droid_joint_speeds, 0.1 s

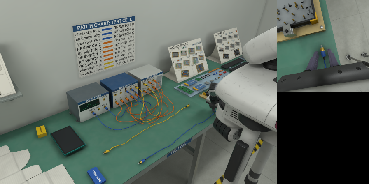R joints 107 101 -105 125 67 -79 111, 508 -384 815, 1 -42 -91, -100 -1 -1, 31. Torso joints 588. Base. Camera -65 755 1666, 66 -54 -52, -62 -78 2

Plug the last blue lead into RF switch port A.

[0.00, 0.00, 0.00, 0.00, 0.00, 0.00, 0.00, 1.00, 0.000, -0.003, 0.001, 0.00]
